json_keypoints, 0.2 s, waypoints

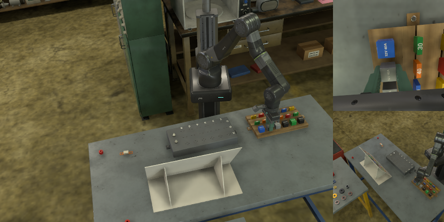R 530 286 39, 0 0 -100, -97 -24 0, 27. Base. Camera 1976 -102 1406, -76 -8 -64, -2 100 -9
{"arm": {"points": [530.8, 286.0, 159.4, 553.1, 291.4, 39.3, 507.7, 280.0, 39.5]}, "base": [0.0, 0.0, 0.000]}

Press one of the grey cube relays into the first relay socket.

{"arm": {"points": [530.5, 285.4, 186.0, 539.9, 287.7, 66.0, 520.5, 282.8, 66.0]}, "base": [-0.2, -0.1, 0.000]}
